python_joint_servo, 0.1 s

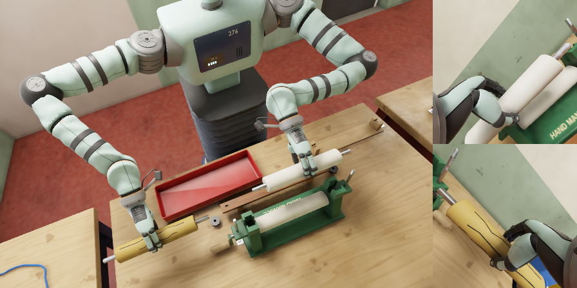R joints 77 92 -100 113 25 -34 102, 514 -388 143, 27 0 -96, 96 0 27, 38, tips 13 14 105, 18 64 106, 4 65 105. L joints 64 38 -65 118 48 -113 121, 507 50 186, 39 1 -92, -92 0 -39, 38, tips 12 -15 104, 17 -65 105, 4 -65 105. Torso joints 290. Base. Camera 777 -208 796, -60 9 -80, 34 93 -15
right.servo_j([1.336, 1.605, -1.743, 1.968, 0.442, -0.588, 1.787])
right.gripper.move(0.038)
right.move_thumb(0.013, 0.014, 0.105)
right.move_index(0.018, 0.064, 0.106)
right.move_middle(0.004, 0.065, 0.105)
left.servo_j([1.125, 0.655, -1.141, 2.061, 0.830, -1.975, 2.114])
left.gripper.move(0.038)
left.move_thumb(0.012, -0.015, 0.104)
left.move_index(0.017, -0.065, 0.105)
left.move_middle(0.004, -0.065, 0.105)
torso.move(0.290)
base.move(0.000, 0.000, 0.000)

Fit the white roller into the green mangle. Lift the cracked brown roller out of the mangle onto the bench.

right.servo_j([1.195, 1.555, -1.701, 1.865, 0.258, -0.512, 1.884])
right.gripper.move(0.023)
right.move_thumb(0.015, 0.036, 0.099)
right.move_index(0.017, 0.051, 0.103)
right.move_middle(0.004, 0.058, 0.103)
left.servo_j([1.178, 0.560, -1.158, 1.941, 0.783, -1.942, 2.098])
left.gripper.move(0.023)
left.move_thumb(0.013, -0.040, 0.097)
left.move_index(0.017, -0.050, 0.102)
left.move_middle(0.004, -0.057, 0.103)
